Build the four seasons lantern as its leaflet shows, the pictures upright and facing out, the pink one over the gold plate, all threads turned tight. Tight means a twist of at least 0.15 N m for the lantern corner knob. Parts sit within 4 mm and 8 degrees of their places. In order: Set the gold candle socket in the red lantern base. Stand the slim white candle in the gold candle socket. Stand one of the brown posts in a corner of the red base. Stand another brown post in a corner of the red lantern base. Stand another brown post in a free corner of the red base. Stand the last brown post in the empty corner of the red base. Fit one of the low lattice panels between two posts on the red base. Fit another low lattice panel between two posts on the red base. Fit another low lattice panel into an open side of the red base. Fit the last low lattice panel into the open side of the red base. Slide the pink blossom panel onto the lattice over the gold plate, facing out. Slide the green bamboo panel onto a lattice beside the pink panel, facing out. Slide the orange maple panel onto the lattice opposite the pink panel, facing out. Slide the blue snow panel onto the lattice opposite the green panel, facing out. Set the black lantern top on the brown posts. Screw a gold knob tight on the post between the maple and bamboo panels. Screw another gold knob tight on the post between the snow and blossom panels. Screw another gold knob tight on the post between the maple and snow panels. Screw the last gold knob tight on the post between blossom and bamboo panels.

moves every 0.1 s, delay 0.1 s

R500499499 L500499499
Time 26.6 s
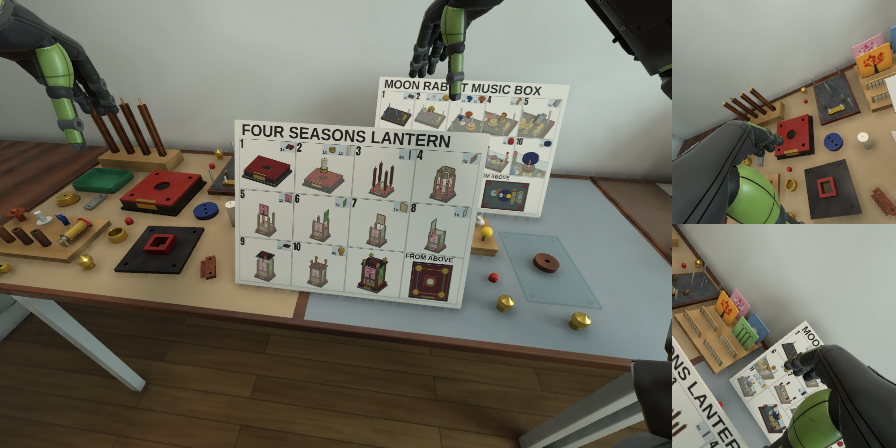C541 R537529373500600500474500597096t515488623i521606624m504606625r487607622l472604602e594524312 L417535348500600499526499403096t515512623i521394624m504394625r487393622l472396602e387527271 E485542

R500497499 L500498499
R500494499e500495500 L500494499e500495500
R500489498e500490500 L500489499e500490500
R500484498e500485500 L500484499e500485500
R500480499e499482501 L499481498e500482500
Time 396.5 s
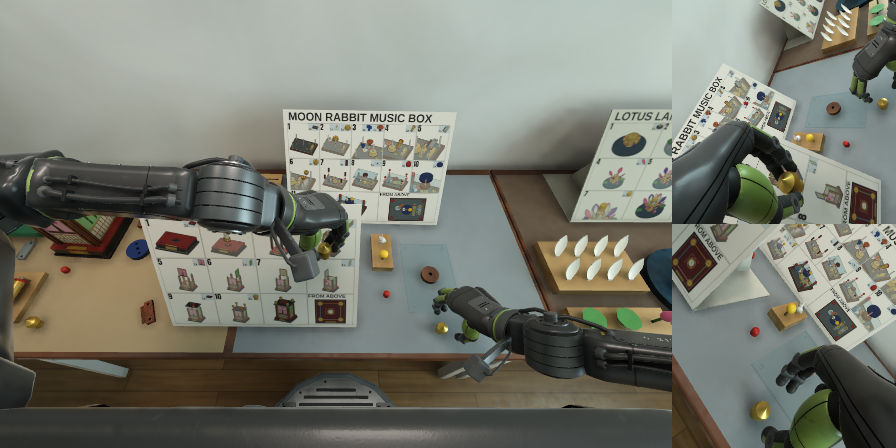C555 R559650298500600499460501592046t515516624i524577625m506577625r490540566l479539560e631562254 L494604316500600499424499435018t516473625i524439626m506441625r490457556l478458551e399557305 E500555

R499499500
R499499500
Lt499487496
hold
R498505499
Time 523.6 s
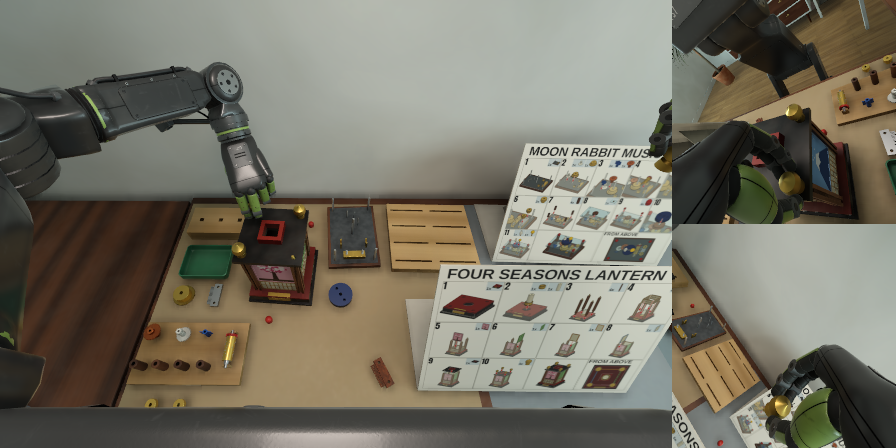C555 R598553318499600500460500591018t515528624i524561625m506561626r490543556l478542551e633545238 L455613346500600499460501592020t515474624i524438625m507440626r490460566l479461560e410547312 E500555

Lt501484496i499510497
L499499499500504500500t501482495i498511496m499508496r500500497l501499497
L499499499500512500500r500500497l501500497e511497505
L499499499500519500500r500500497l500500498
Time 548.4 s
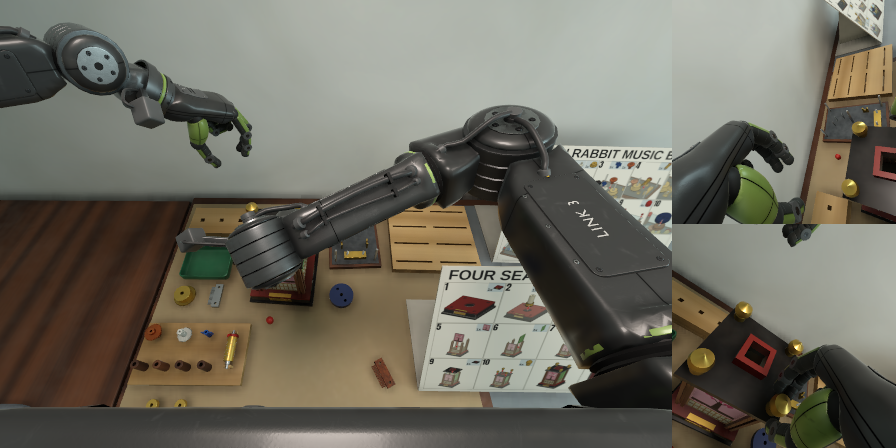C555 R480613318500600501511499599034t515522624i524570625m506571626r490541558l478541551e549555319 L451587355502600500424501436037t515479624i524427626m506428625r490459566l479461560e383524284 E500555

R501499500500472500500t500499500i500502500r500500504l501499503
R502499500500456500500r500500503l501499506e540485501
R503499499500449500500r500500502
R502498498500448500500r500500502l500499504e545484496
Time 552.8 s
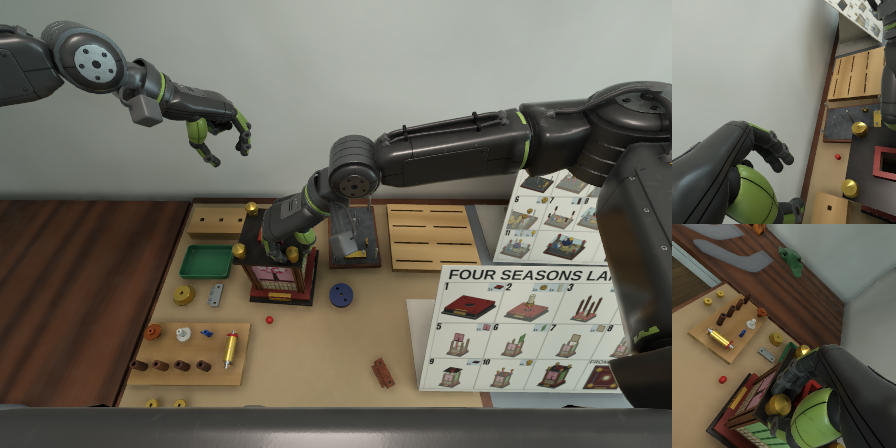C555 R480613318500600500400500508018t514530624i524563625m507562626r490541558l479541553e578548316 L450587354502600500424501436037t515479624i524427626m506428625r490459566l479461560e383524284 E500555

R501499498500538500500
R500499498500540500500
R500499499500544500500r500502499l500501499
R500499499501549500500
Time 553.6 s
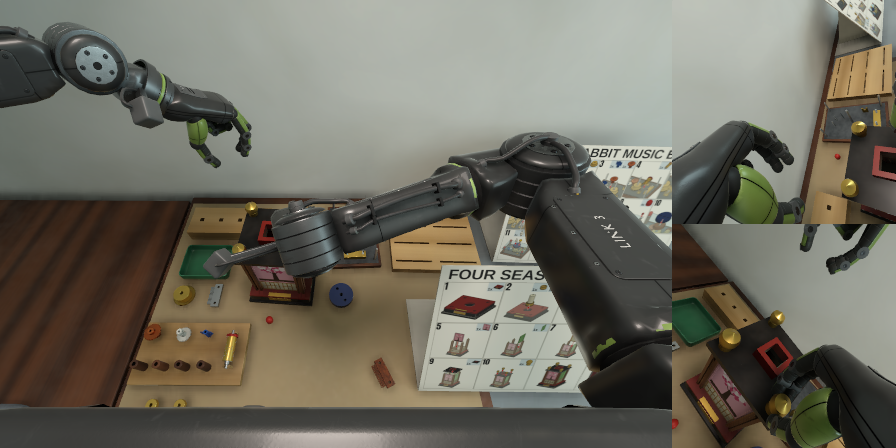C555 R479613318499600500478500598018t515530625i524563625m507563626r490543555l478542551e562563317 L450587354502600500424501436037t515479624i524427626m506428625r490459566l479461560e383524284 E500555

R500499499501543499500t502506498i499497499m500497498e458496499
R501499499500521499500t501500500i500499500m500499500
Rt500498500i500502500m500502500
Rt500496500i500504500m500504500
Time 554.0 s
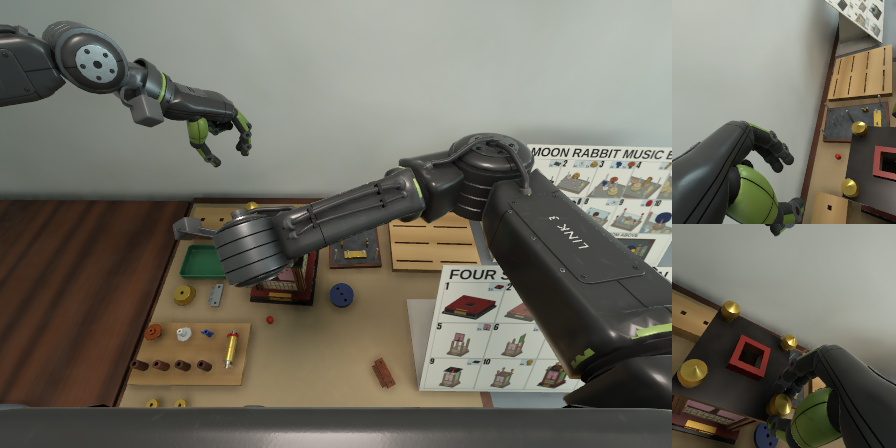C555 R480613319499600500526500596020t514529625i524564625m507564626r490543555l478542551e547563317 L451587355502600500424501436037t515479624i524427626m506428625r490459566l479461560e383524284 E500555

R501499499500499499500t501491500i500510500m500510500r500499502l500499501
Ri500508500m500509500r500496504l501497503
R501499499500488500500t501496500i500504500m500505500r500499505l500499504e509489503
R501499499500468500500r500499503l501498504e527477506
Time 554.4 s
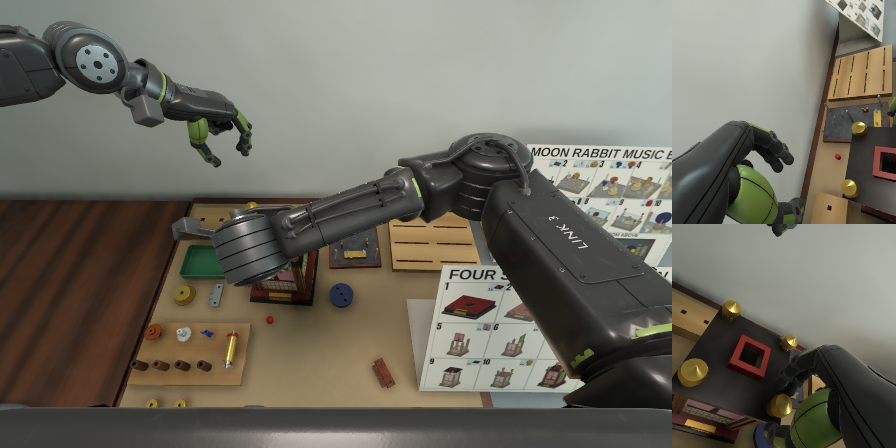C555 R479613318499600500524500597037t515521625i524573625m507573626r490541558l478540553e546563317 L451587355502600500424501436037t515479624i524427626m506428625r490459566l479461560e383524284 E500555

R502499499500454500500r500501505l501499505
R503498499500450500500
R502499498500449500500m500499500l500501503e547483498
R501499498500448500500r500500502l500500502
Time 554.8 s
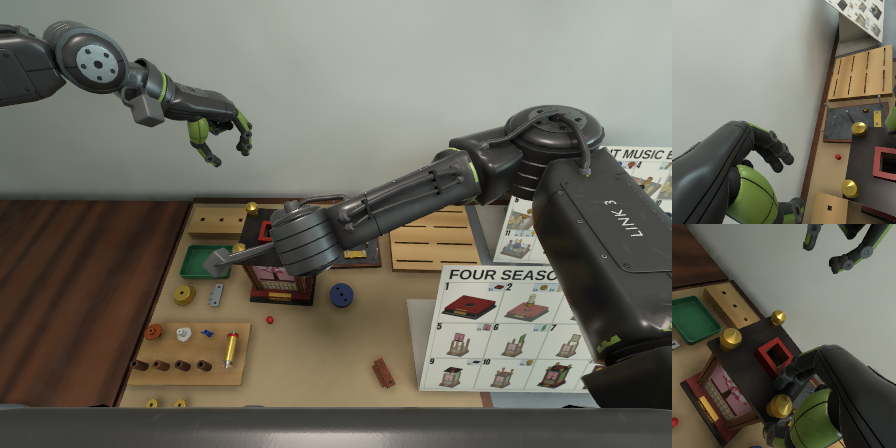C555 R479613318500600500451500587037t515521625i524572625m507573626r490541564l479539558e565553318 L451587355502600500424501436037t515479624i524427626m506428625r490459566l479461560e383524284 E500555

R500498498500450500500
R500498499500454501500r500499501
R501499499500457501500r500499501e515479496
R501499500500462501500
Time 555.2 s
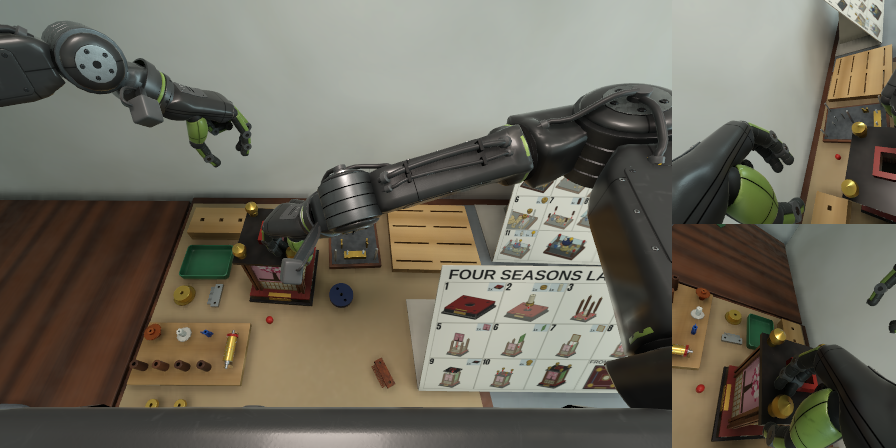C555 R479613318501600500410501543037t515521625i524572625m507572626r490541565l479539560e575548317 L450587355502600500424501436037t515479624i524427626m506428625r490459566l479461560e383524284 E500555

R501498501500466501500
R501498501500469500500
R500499500500468500500e499528501
R500499498500465500500e496548501
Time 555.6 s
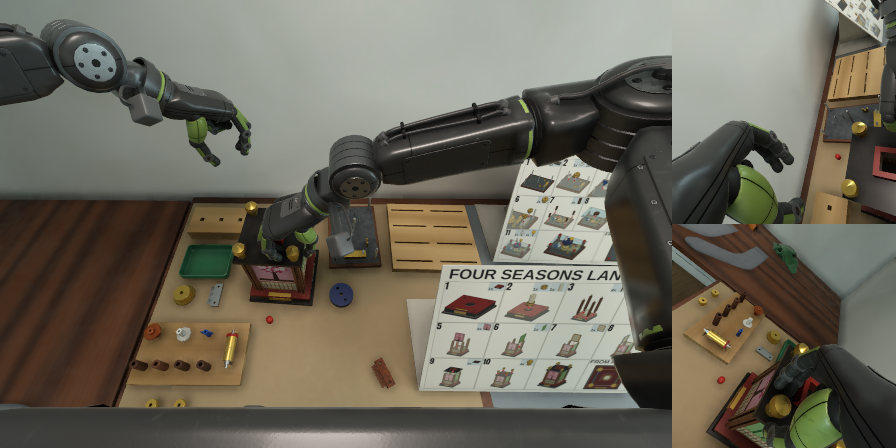C555 R479612319501600500401501488037t515521625i524572625m507572626r490540566l479539560e576545317 L451586355502600500424501436037t515479624i524427626m506428625r490459566l479461560e383524284 E500555

R502500498500462500500e490546500
R502499499500456500500
R501500499500451500500t500502500m500498500
R500499499500449500500t500506499i500497500m499496499r500500499l500500499
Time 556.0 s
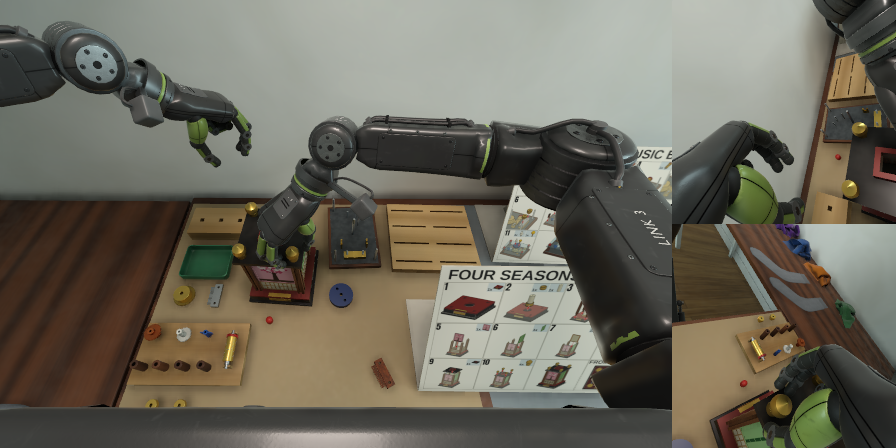C555 R479613318501600500420500439037t515521625i524572625m507572626r490540566l479539560e571558317 L450587354502600500424501436037t515479624i524427626m506428625r490459566l479461560e383524284 E500555

R500498499500452500500t500501500i500499500m500499500r499500500l501500500
R501498499500469500500t499500500i500499500r500500501e469496502
Rt500499500m500501500r500500501
hold
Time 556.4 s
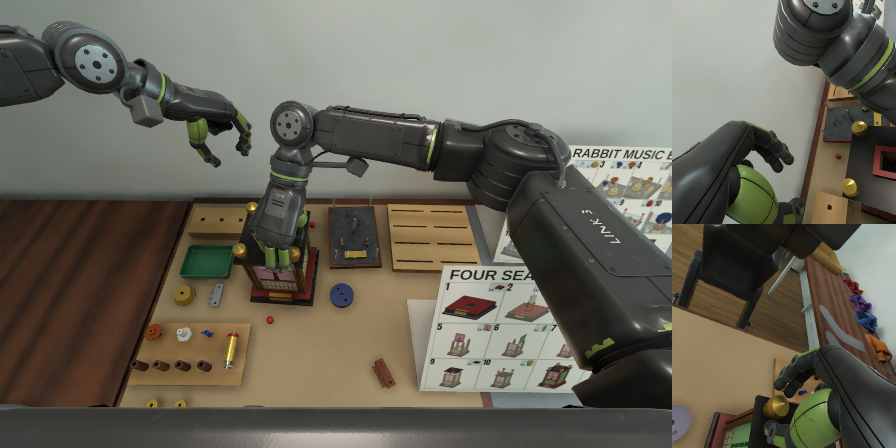C555 R480613318500600499465499406033t515523624i524571625m507571626r490540566l479539560e555559318 L451587354502600500424501435037t515479624i524427626m506428625r490459566l479461560e384524284 E500555

hold
hold
hold
Rt500504500i500495500m500495500
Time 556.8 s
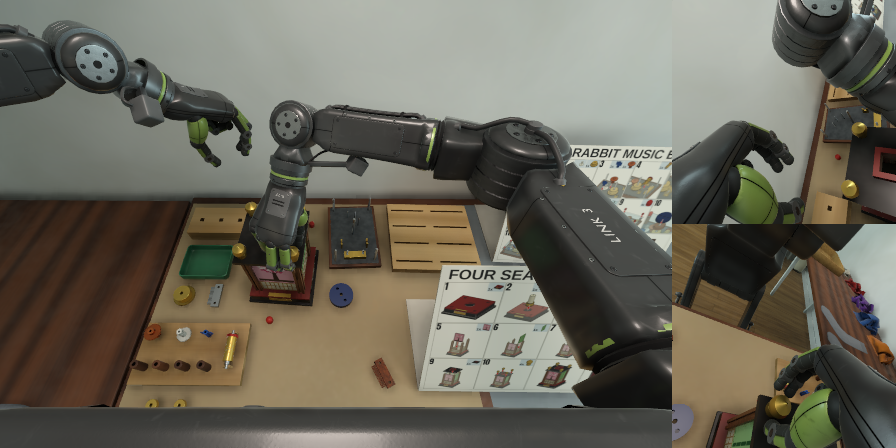C555 R479613318500600499464500407033t515523624i524571625m506571625r490540566l479539560e555559318 L451587354502600500424501436037t515479624i524427626m506428625r490459566l479461560e383524284 E500555

hold
R501499499501501500500t500504500i500495500m500495500
Rt500504500i500495500m500495500
R501499499500501501500i500495500m500495500
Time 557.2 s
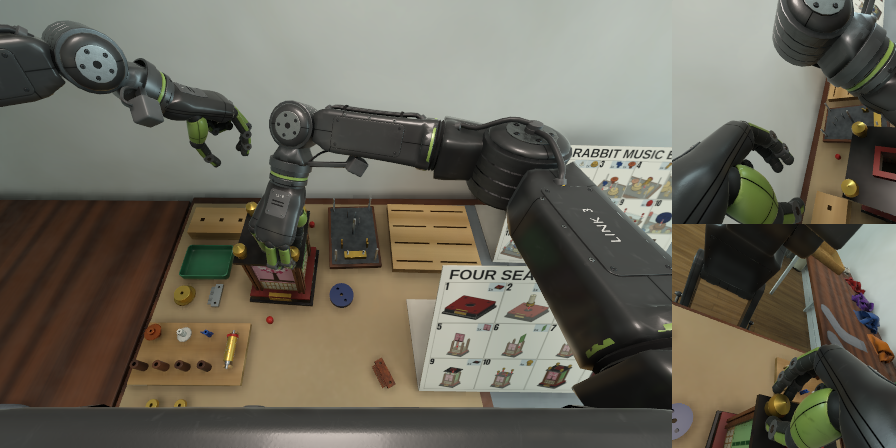C555 R479613319501600500464500407022t515528624i524565626m506564625r490540566l479539560e555559318 L451587354502600500424501436037t515479624i524427626m506428625r490459566l479461560e383524284 E500555

Rt500499500i500494500m500495500
R501500498500501500500t500502499i500499499m500499499
R501500498500504500500t500508498i499498499m500499499r500500498l500501499
R502500499500521500500t501513497i499497498m500497498r500500497l500500497
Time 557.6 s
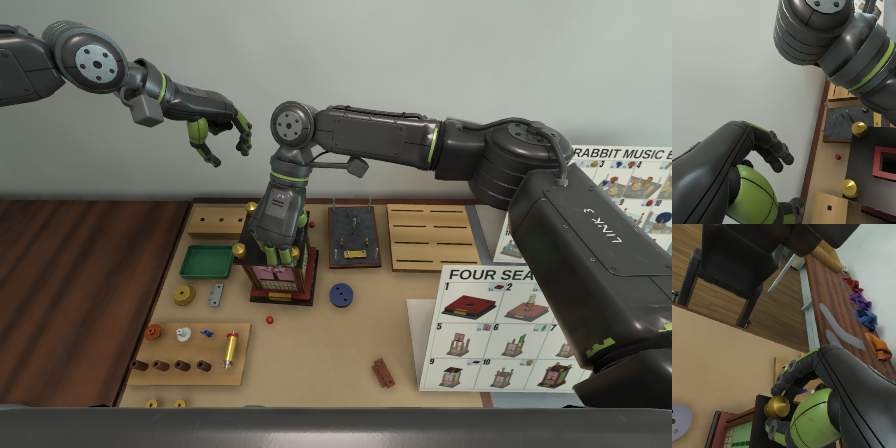C555 R479613318500600500461500408020t515528624i524563625m506562625r490540566l479539559e556560318 L451587354502600500424501436037t515479624i524427626m506428625r490459566l479461560e383524284 E500555

R502499499500539500500t501512497i499495498m500496498r500500497
R502499499500548500500m500495498r500500497l501500497e542495496
R501499498500549501500t502510498r500500497
R500498498500544501500t503510498r500500497l501501498e529482496
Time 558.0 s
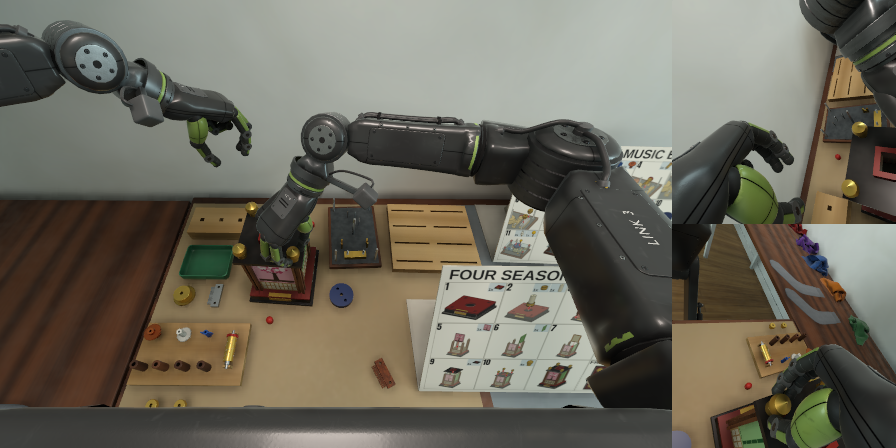C555 R479613318501600500414500449018t514529624i524563625m507562625r490540562l479539556e571558317 L451587354502600500424501436037t515479624i524427626m506428625r490459566l479461560e383524284 E500555

R500498498500540501500r500500497l500500498
R500499498500537501500
R501499498500536500500t503511497i499495499r500501497l500500498e510490498
R501499498500536500500
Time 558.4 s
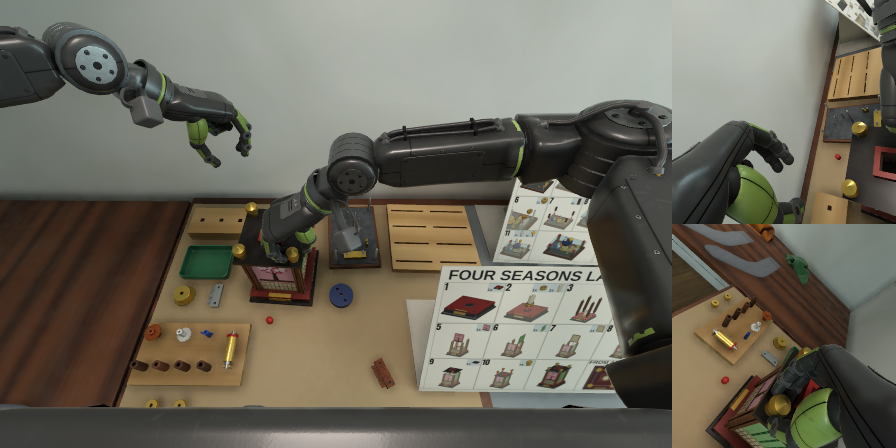C555 R479613318500600500400500503018t514529624i524562625m507562625r490540559l479539553e578551316 L450587354502600500424501436037t515479624i524427626m506428625r490459566l479461560e383524284 E500555

R501499498500537500500e500511499
R500499498500540500500r500501499l500501499
R500499498500543500500
R500499499501546500500e475517505
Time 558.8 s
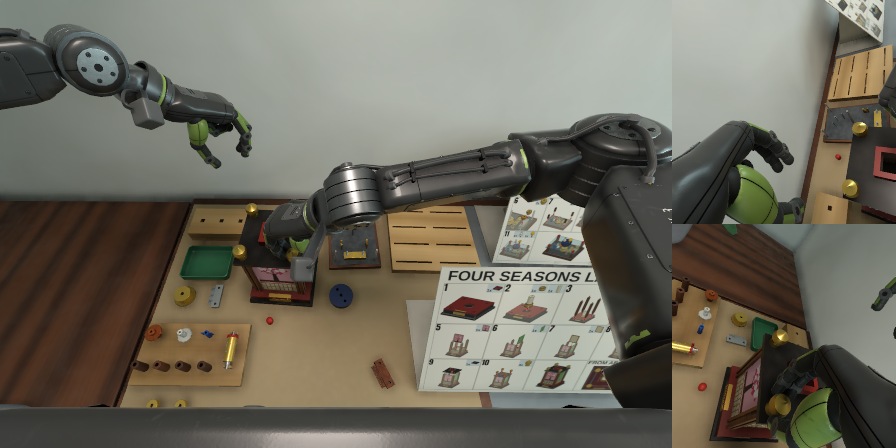C555 R479614318500600499418500557018t514530624i524563625m507562625r490542557l479540552e576557315 L450588354502600500424501436037t515479624i524427626m506428625r490459566l479461560e383525284 E500555

R500499499501549500500t504510497r499501499l500501499
R500499499501550500500e457515505
R500499499500550500500
R500499499500551499500e449512500
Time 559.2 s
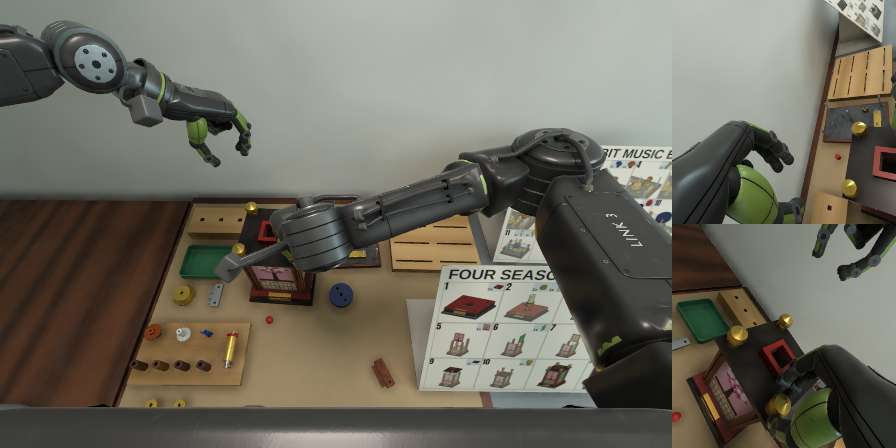C555 R479613319499600500467500594018t515529624i524563625m507562625r490542556l478541551e565561317 L450587354502600500424501436037t515479624i524427626m506428625r490459566l479461560e383524284 E500555

R500499499500546499500t503507499i499496499m500496499e454496501
R500499499501528499500t501502500i500499500m500499500
Rt500499500i500501500m500501500e487493500
Rt500497500i500504500m500504500
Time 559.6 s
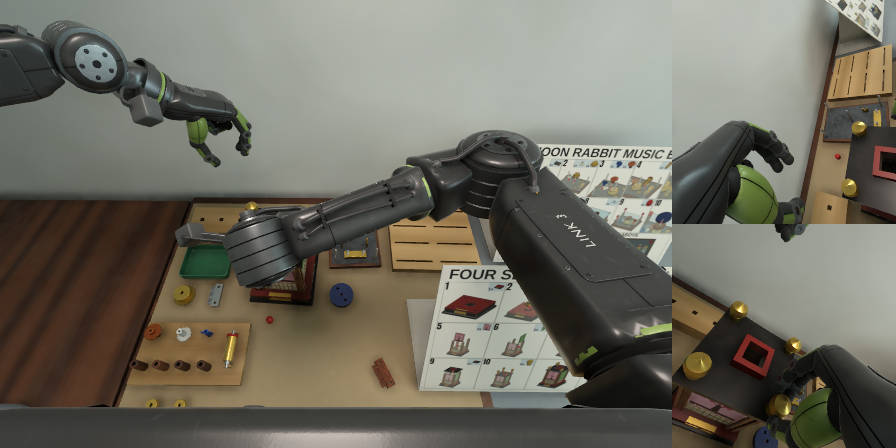C555 R480613319499600501518499598020t514528624i524563625m507563625r490542556l478541551e548562318 L451587355502600500424501436037t515479624i524427626m506428625r490459566l479461560e383524284 E500555

R501499499500499499500t500495500i500506500m500506500r500500501l500500501e499490502
Rt501492500i500508500m500510500r500498503l501498503e498488502
R501498499500494500500t501495500m500507500r500498506l501498505
R501499499499476500500m500503500r500499504l500499503e521486503
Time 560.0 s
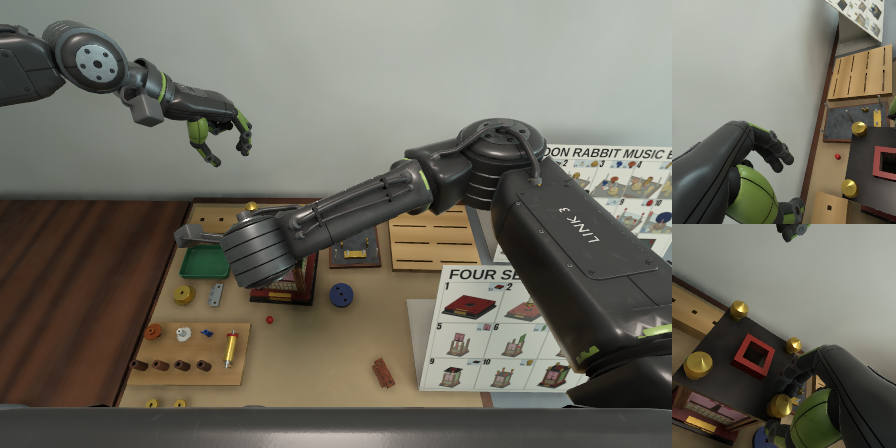C555 R479613319499600501514499599036t515521624i524571625m507573625r490540560l479540554e549558318 L451587355502600500424501436037t515479624i524427626m506428625r490459566l479461560e383524284 E500555

R502499499500458499500l500500502e537489502
R503498499500450500500r500500502l500500502
R502499499500449500500e547488497
R501498499500448500500r500500502l501500502
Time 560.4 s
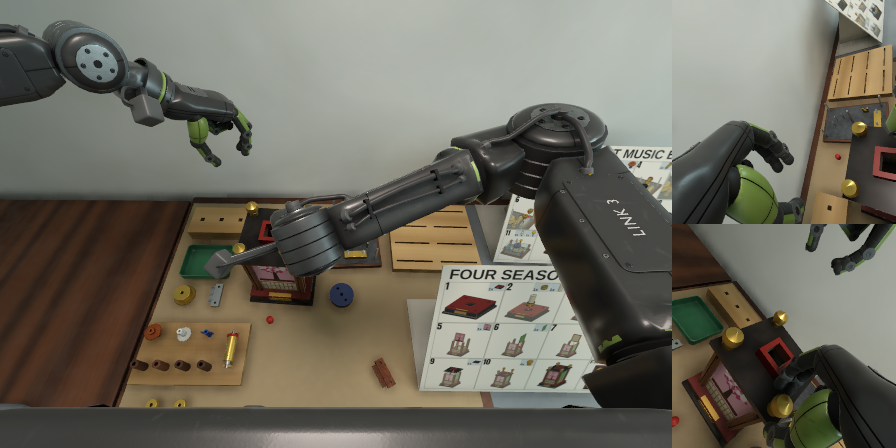C555 R479613319500600500450500587037t515521624i524572625m507573625r490540563l478539557e566553318 L451587355502600500424501436037t515479624i524427626m506428625r490459566l479461560e383524284 E500555

R500498498500449500500r500500502l501500502
R500498499500455501500r500500502e524481495 Le500502501
R501499499500460501500r500500502
R501499500500463501500l500500501
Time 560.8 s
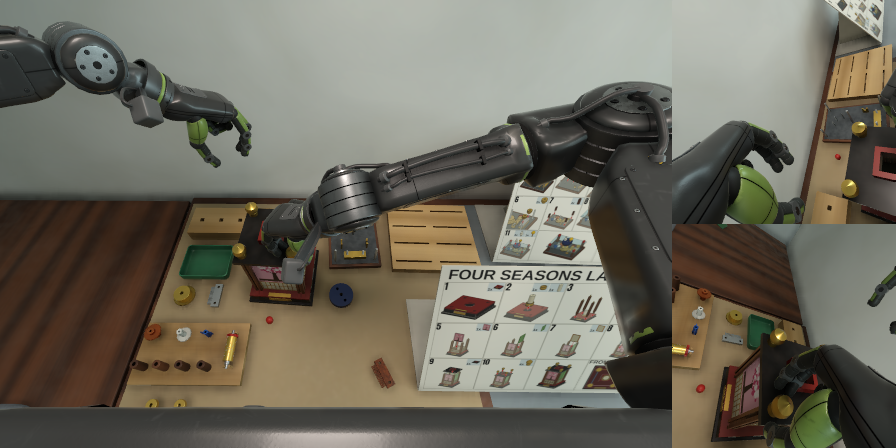C555 R479613318501600500409501542037t515521624i524572625m507573625r490540565l479539559e575547317 L450587354502600500424501436037t515479624i524427626m506428625r490459566l479461560e383525284 E500555

R501499500500467501500
R501498501500470500500e499503501
R501498500500470500500e500526501
R501499499500465500500e497547500
